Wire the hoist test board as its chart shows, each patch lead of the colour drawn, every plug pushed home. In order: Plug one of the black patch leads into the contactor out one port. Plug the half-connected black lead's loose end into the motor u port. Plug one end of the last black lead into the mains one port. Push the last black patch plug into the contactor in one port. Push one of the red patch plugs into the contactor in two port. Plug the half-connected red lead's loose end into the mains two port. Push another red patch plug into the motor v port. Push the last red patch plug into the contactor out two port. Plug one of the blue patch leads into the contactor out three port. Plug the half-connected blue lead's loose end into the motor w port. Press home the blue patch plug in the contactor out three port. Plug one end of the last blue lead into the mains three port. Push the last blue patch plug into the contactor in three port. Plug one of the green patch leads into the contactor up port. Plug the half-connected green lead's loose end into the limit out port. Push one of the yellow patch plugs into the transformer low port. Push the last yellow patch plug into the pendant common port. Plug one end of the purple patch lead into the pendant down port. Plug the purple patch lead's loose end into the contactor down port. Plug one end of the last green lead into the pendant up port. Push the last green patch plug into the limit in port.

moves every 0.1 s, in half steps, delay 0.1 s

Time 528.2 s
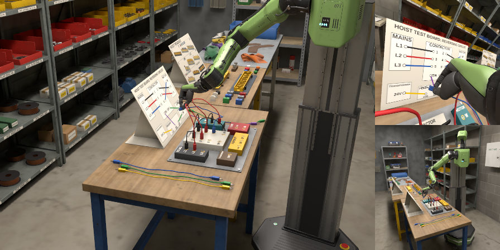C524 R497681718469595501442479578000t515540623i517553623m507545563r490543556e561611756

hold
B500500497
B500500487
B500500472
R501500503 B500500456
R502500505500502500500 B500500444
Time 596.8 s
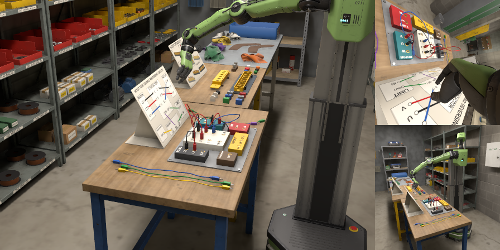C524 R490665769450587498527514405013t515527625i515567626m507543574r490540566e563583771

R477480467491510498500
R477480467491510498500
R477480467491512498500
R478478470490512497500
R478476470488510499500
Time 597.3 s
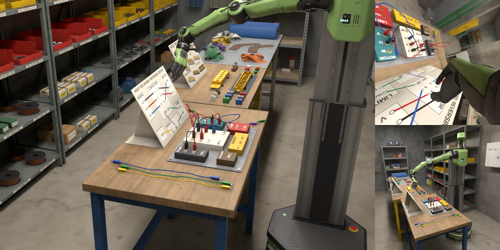C524 R484660760452588496518506402013t515527625i515567626m507543574r490540566e561582767

R478476470490510500500
R479476469490510497500
R479474469490510497500
R479474471490510497500
R479472471490510497500
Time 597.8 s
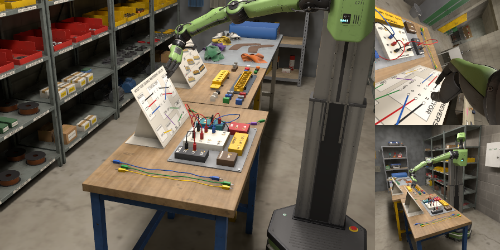C524 R479653752453588492508496400013t515527625i515567626m507543574r490540566e559581764

R481474473490510497500
R483476477491510498500
R486480482491508498500
R491484485494506498500
R493488490496504499500
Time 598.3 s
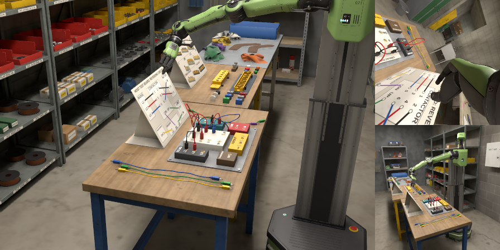C524 R474647746455589489500487401013t515527625i515567626m507543574r490540566e557580762

hold
R500498497
hold
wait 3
R502504501
R502516501e500518500
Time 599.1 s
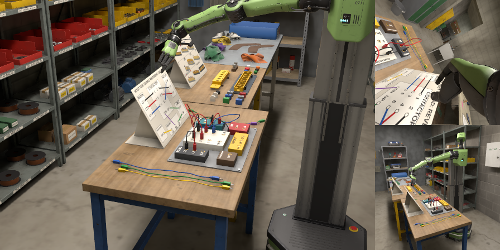C524 R473646744455589488499486401013t515527625i515567626m507543574r490540566e557579762

R500534500e500534500
R500548500e500546500
R498550499e500546500
R500546500e500544500
R500532500e498536499
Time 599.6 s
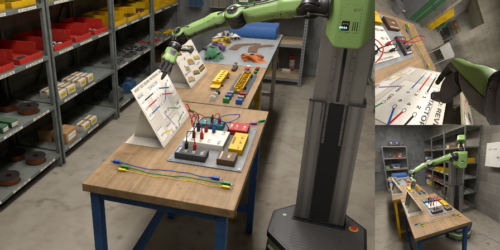C524 R473657744455589488498486401013t515527625i515567626m507543574r490540566e557590762

hold
hold
hold
hold
hold
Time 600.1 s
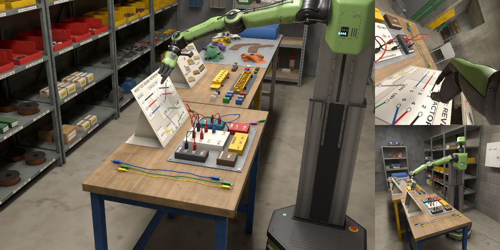C524 R473659744455588488499486401013t515527625i515567626m507543574r490540566e557593762

R495500484497504498500
R488500466495510496500
R479498449492518497500
R474496439491522495500
R468494433491528495500
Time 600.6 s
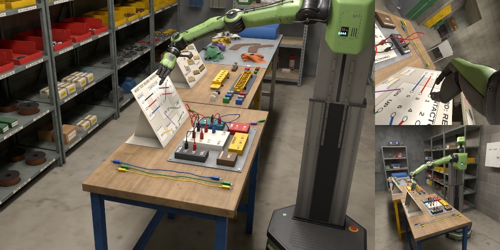C524 R470660737456589489489482402013t515527625i515567626m507543574r490540566e556591760

R467490432491530495500
R468488433491532498500
R472488435490534500500
R475484438490534503500
R480482444492534504500t500501500
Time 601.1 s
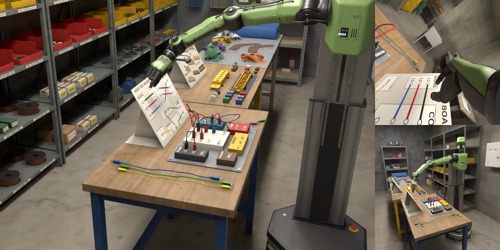C524 R462657719456590494462475411013t515527625i515567626m507543574r490540566e554587757

R482480448492534504500
R487480452491534505500
R490478454490534507500
R496476459490534510500
R501472463489534511500
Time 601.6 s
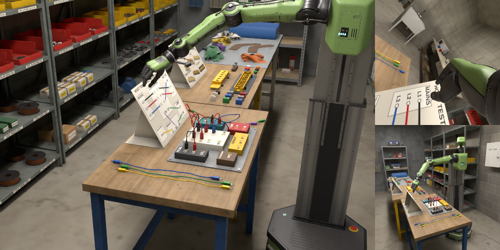C524 R458652707452587501438466429012t515528625i515567626m507543574r490540566e552582754

R506470466487534513500i500499500
R510470470487532513500
R515468474487530513500
R519468479486530515500e493472482
R524470486485530513500e493472482
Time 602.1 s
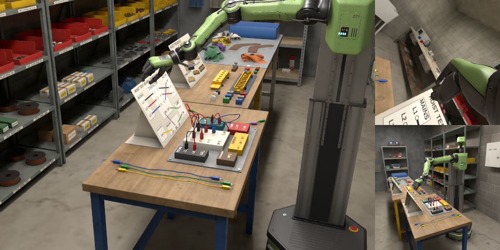C524 R460644699443582507425452455012t515528625i515566626m507543574r490540566e551577751

R526472492483530515500e496484489
R528474499483530515500e500496497
R530480508482528514500e502502501
R531482512479528514500e500502503
R533486516479528514500e502504504
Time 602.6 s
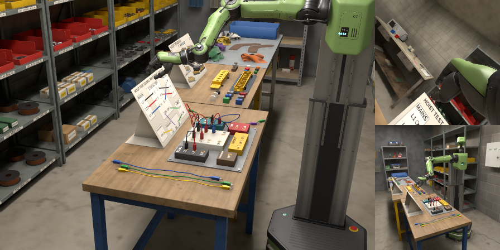C524 R467637698435575510424437484012t515528625i515566626m507543574r490540566e551575750

R535488520479526511500t500501500e502512507
R533492526479526511500e504512511
R534496531479526511500
R534502534477526510500
R534506534475526509500
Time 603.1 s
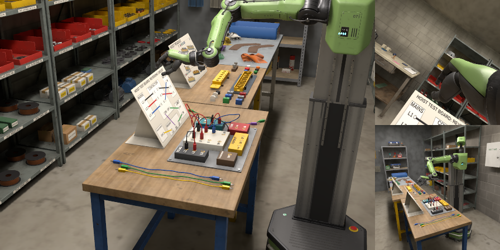C524 R476635704429570512432429516011t515528625i515566626m507543574r490540566e551579752

R533512538475526509500
R534516541477526507500i500499500
R534524544477526507500
R536530545476528504500
R536538545475528503500
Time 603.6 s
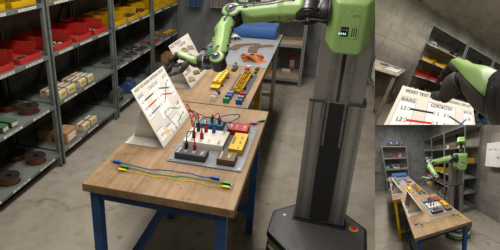C524 R484639715427567513444431546011t515528625i516565626m507543574r490540566e554588757

R537546544476526502500t500501500
R539554545477526500500
R540560543476528499500
R542566540476528499500
R545568537477528497500
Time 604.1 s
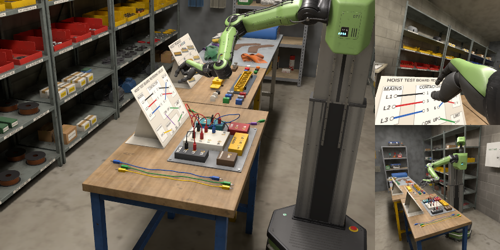C524 R495653727431570516460444573010t515529625i516565626m507543574r490540566e561602762

R548570532480528497500
R552570527480528497500
R557572524480528497500
R558574520481528495500
R559574515484528495500
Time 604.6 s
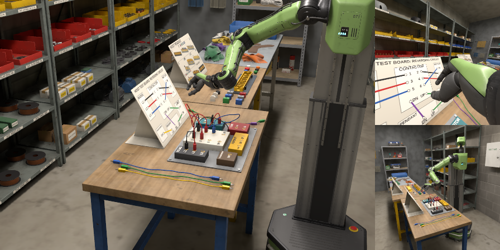C524 R508672735437575518480461590010t515529625i516565626m507543574r490540566e571619764

R558574510485528493500
R558572504486528492500
R557570498489526491500
R548562494493520490500
R535552491495516491500
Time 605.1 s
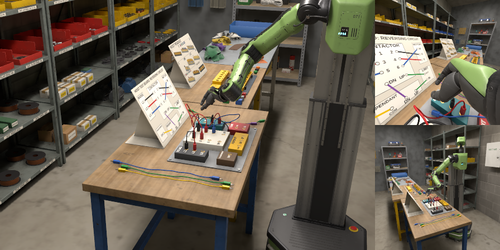C524 R524691736447582523500473596010t515529625i516565626m507543574r490540566e581633759

R522538491496510492500
R513526493498506493500
R507512498
hold
R500500500
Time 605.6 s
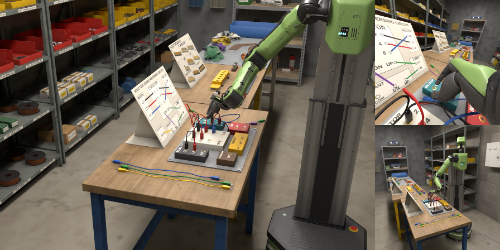C524 R528698735453585525506475597010t515529625i516565626m507543574r490540566e584637756

hold
Rt500502499i500498499
R500502500t500501500i500498500
R499506502t500501500
R498510503500500497500
R496510502
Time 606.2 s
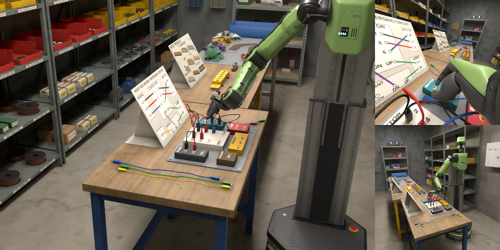C524 R528700735454585524506475597008t515531624i516563626m507543574r490540566e584637755

R494512501500500497500
R494514501500500497500
R496514502500500497500
R496514502500500497500
R494516501498500496500
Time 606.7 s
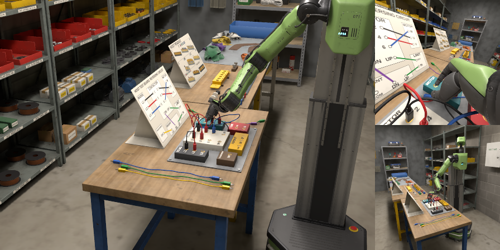C524 R527703736456587524505476597008t515531624i516563626m507543574r490540566e584638753

R494518501499500494500
R496518502
R495518504498500496500
R493518502
R493518502498500496500
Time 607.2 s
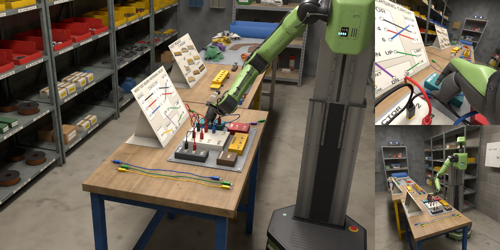C524 R525708736460588523504476597008t515531624i516563626m507543574r490540566e584639751

R495518504
R495516504498500499500
R493516502498500499500
R492516504498500499500
R494516505498500499500
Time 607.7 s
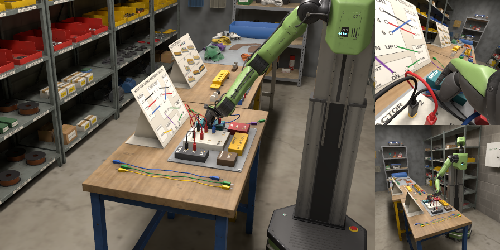C524 R524712737462590522504477597007t515531624i516563626m507543574r490540566e584640748

R495514504
R496512502498500499500m499500500
R496512502i499501500r500499500
R495512504497500500500
R496512505m500500501
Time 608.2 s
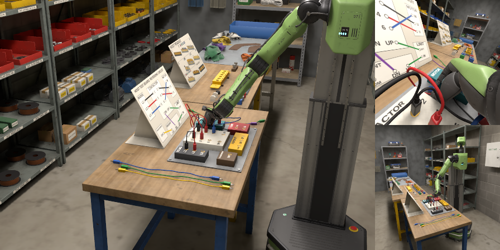C524 R523715737463590521504478598006t515532624i516561625m506543574r490540566e584640746

R496510505i499503500
R496510505
R496510505t500498501i499505501
R496512505498500499500t500497500r499501499
Rt500496501i499507502
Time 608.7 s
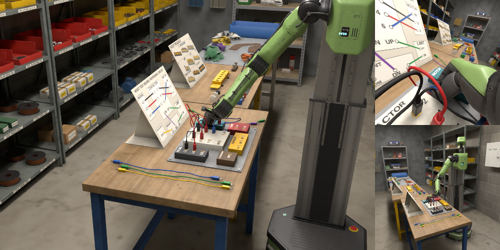C524 R522715738463591521504479598003t515533624i516559624m506543575r490540566e584640746

hold
Rt500495501i498508501m500500499
Rt500494501i498509502
Rr501500501
Rt500493501i498510502
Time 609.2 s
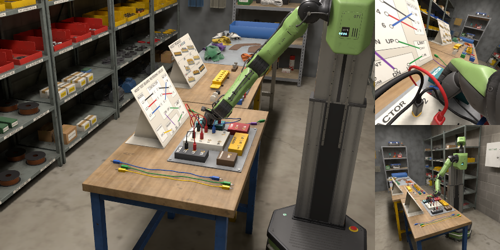C524 R522716738463591521504479598003t515533624i516560625m506544574r490541566e584640745

Ri498511501
Rt500492501m501500500
Ri498512501
Rt500491501
Rt500490501i497514502
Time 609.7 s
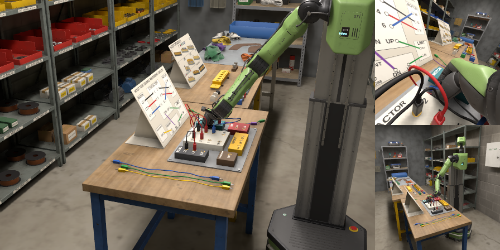C524 R522716738463591521504479598003t515534624i516559624m507544574r490540566e584640745

Rr500499500
Rt500489502i497515503
Rt500488502i497516503m499500499
Rr499500500
Rt500487502i497517502
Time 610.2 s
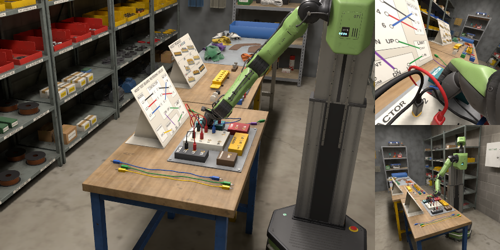C524 R522716738463591521504479598003t515533624i516560625m506544574r490540566e584640745

hold
Rt501486502i497518502
Ri497519502m500499501r500500499
Rt501486502
Rt501485502i497520502
hold
Rt501484501i497521502
Ri496522502r501500500
Rt501483502
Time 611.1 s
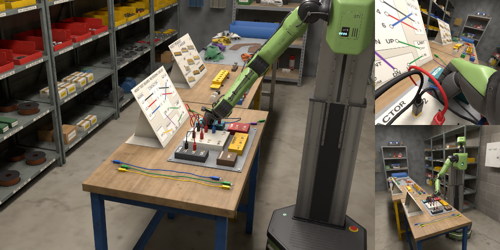C524 R522716738463591521503479598003t515534623i516560625m506543575r490540566e584640746

Rt501482502i496523502m501501500
Ri496524502
Rt501481502
Ri496525502
Rt501480502i496526502m500500499r499500500
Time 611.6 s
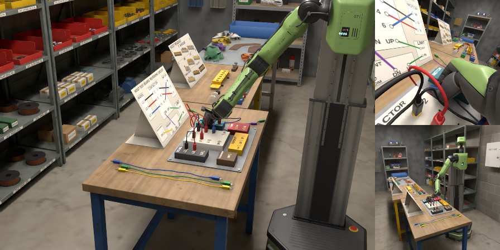C524 R522716738463591521503479598003t515533624i516560625m507544575r491540566e584640746

hold
Ri496527501
Rm499500500
Ri496528501
Rt502480502
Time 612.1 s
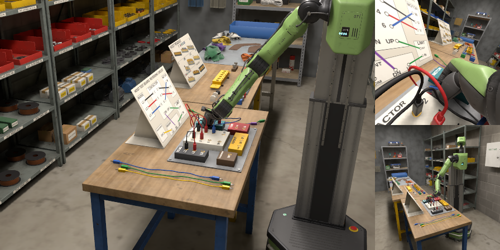C524 R522716738463591521503479598003t515533624i516560624m506544574r490540566e584640746

Ri496529502m500499500
Ri495530501
Ri495531501
hold
Ri495532501
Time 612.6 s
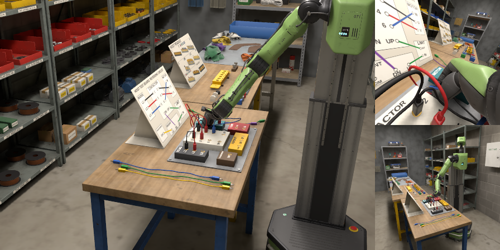C524 R522716738463591520503479598003t515534623i516560625m506543574r490540566e584640746

hold
Ri495533501
hold
Rt503479502i495534501
Rr501500500
hold
Rm501500500
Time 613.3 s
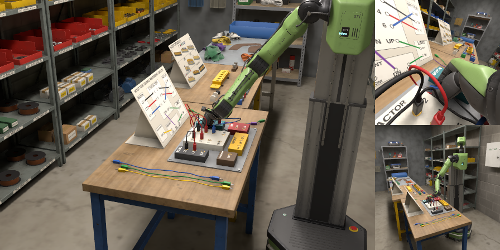C524 R522716737463591520503479598003t515535623i515561626m506543574r490540566e584640746

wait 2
Rt503477503i495532500r499500500
Rm499500500
hold
Ri495531500
Rt504477502
hold
Rt504476502
Ri496530500
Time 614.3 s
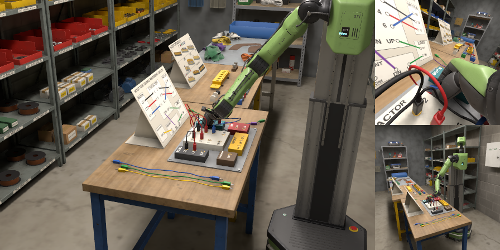C524 R522716737463591520503479598003t515535623i515561626m506543574r490540566e584640746

Rt504475502
R500510507t501496502i499506502
R501516508499502502500t500501501i500500501
R503518510t500503501i500498501
Rt500505500i500499500
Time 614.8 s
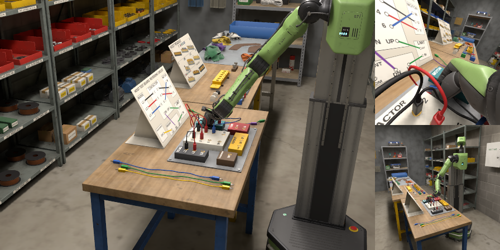C524 R522716737462591520503480598002t515534625i516558626m506544574r490540566e584641746

Rt500505499i500497499
Rt501511497i501493498m500500498r500500498
R502508507i501493498m500500497r500500497
hold
R502504504m500500497r500500498
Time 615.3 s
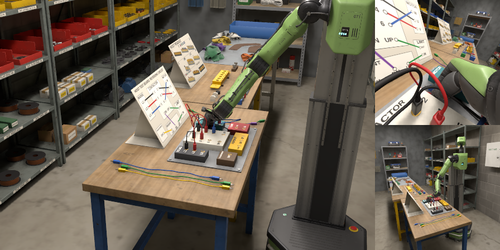C524 R522717738463591520504480598000t516534625i517556625m506544572r490540564e584641746

R504502505
R504498505
R503496502
R503494502502500501500
R503492502
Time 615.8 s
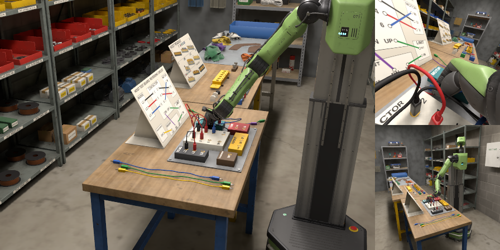C524 R523716738462590521504479598000t516538624i517555625m506544570r490540563e585641747

R502490501
R503488500502500501500i500495498r500501499
R503488500502500501500t499503499i500497499
R500488500502500501500
R500486500502500501500t500504499i501496499m501500499r500500499
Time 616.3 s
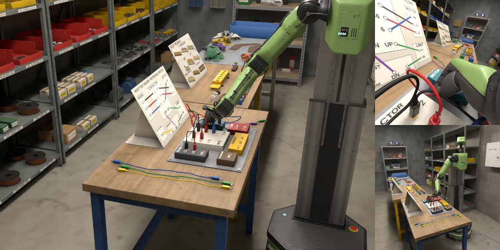C524 R523713738462590522504478597000t516542623i517552624m506544570r490541562e584640748

R500484500502500501500t499501501i500500501m500500505r500499505
R500486500503500500500i500499501m500500505r500499505
Rt500503501i500497500
Rt500505500i500495499
R502498501t500506500i501494499
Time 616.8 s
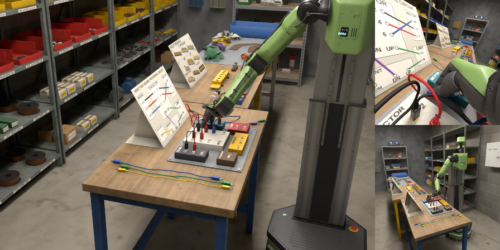C524 R523711738461589523504476597000t515541625i516553626m506543574r490540566e584639749

hold
Rt501509497i502491497
R501500498t502519494i503484494m500500497r500500498
Rt503527489i504477489r500500497
Rt503528489i502476488m500500497r500500497
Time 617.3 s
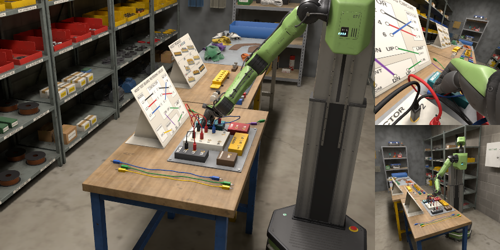C524 R523711738461589524504476597000t514543626i521549625m506543572r490540564e584639748

Rt503529488i500476487m501500497r500500497
Rt506527489m501500497r500500497
Rm500500497r500500497
Ri504476488m500500497r500500497
Rm500500497
Rm500500497r500501497
Rm500500497
Rm500500497
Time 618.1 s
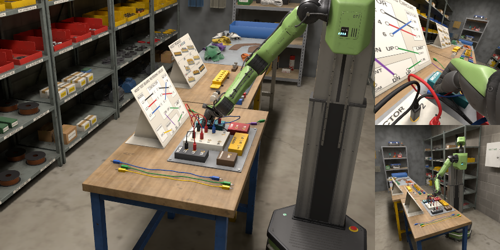C524 R523711738461589523504476597000t510544625i517549625m506544567r490541557e584639749

Rm500500497r500501499
hold
Rm500500497r499501499
Rr499501499
hold
R500498500t507525490i504478489
R500496500t506512495i501490495m500499503r500499504
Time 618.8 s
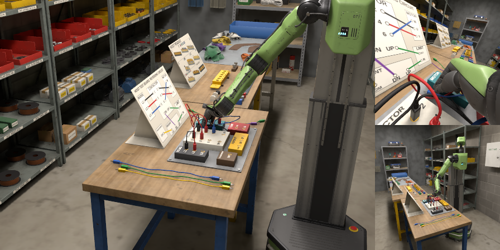C524 R523711738461589523504476597000t510544625i517549625m506545564r489543556e584639749

R500494500t504492500i499504499m500499504r501498508
R500494500502500501500t505489500i498513501m500499506r500499507
R502494501t504491500i499509501m500500505r500499507
R502494501i499507501m500500504r500500507
R503492500m500500505
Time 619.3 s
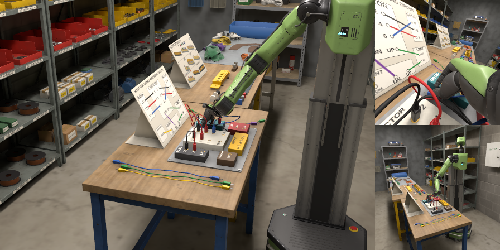C524 R523710738461589524504476597003t515534625i516559626m506544571r490540564e583639749

R503490500502500501500m500500505r500500504
R503490500m501499505
R503490500
R506490499502498501500
R507490498m500499501r500501499
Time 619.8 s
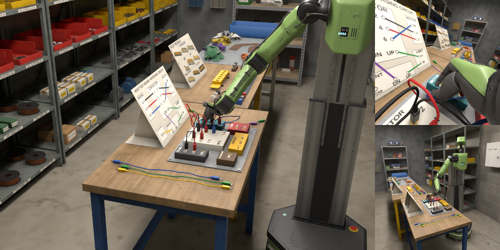C524 R523707738460588525504475597003t515533625i516560626m507543578r490540569e583638751

R508490496m500499500
R508490496503500500500r500501498
R510490497m500499499
R511490496m499500499
R509488495m499500498
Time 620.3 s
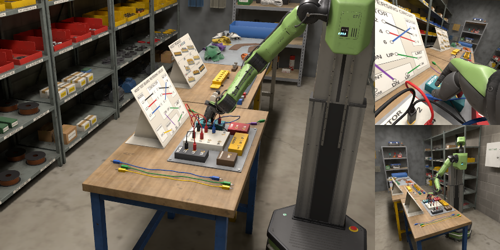C524 R525705737460588526504474596003t515533625i516560626m507542577r490541567e584638752

R509488495r500499499
R509490495m500501498
R510492497500500500500
R508492496
R508492496500500500500
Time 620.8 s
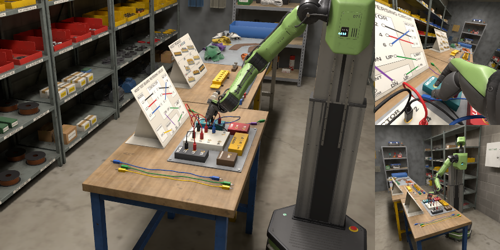C524 R527703736459587526504473596003t515533625i516560626m506543575r490540566e584638753

R508492496m500500499
R507494498
R507494498500500500500
R507494498
hold
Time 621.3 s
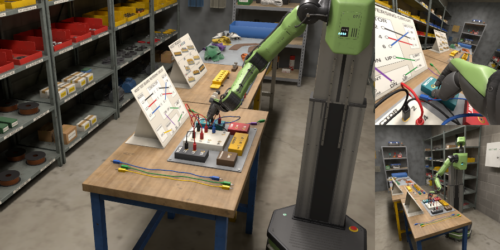C524 R529701735459587526503472596003t515533625i516560626m506543574r490540566e584638754

R502496497
hold
R501498498500500500500
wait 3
R500498500
R499494502500498503500
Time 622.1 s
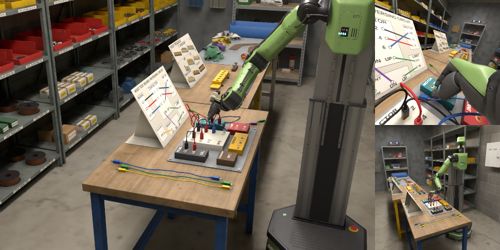C524 R529700735459587527504472596003t515533625i516560626m506543574r490540566e584638754

R498488503499496504500
R501484506499494504500
R502482507501492506500
R508482509499490504500
R513482510499488504500
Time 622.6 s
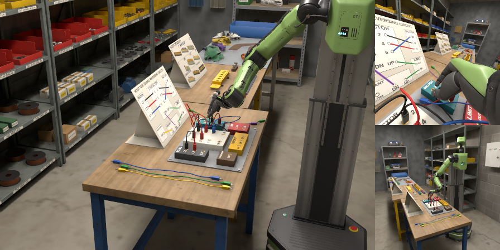C524 R530696736454585523499473596003t515533625i516560626m506543574r490540566e584635759

R517486513500488503500
R523490516500490500500
R529494518501490498500
R534496518501488496500
R537500521502488494500
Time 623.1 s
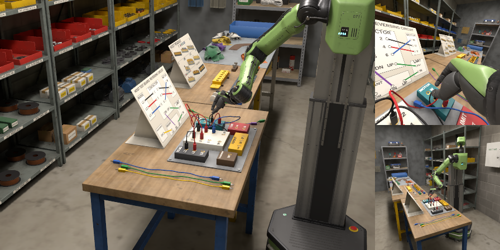C524 R536694740452585518488473596003t515533625i516560626m506543574r490540566e585631769

R542502525502490494500
R545504527502490491500
R551506529503490490500
R554508532503492487500
R557508534503492487500
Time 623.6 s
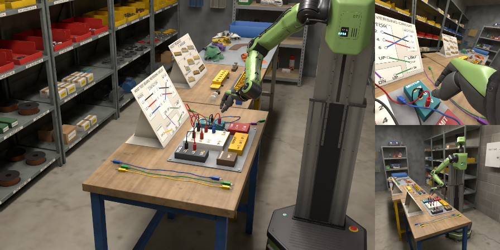C524 R548695747457589516477472593003t515533625i516560626m506543574r490540566e589626778

R561508539504492485500
R564506542504494485500
R565506543505496484500
R567504544503496482500
R570504547503496482500
